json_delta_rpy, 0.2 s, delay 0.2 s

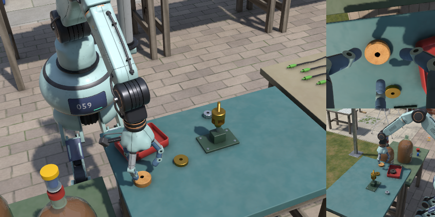R 522 84 60, -1 0 -100, -83 56 1, 68, tips 0 -42 146, 36 21 146, -36 21 146. Camera 1332 -69 871, -77 22 -60, 31 95 -5

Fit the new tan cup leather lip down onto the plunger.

{"arm": {"position": {"x": 0.2, "y": 0.2, "z": -1.0}}}
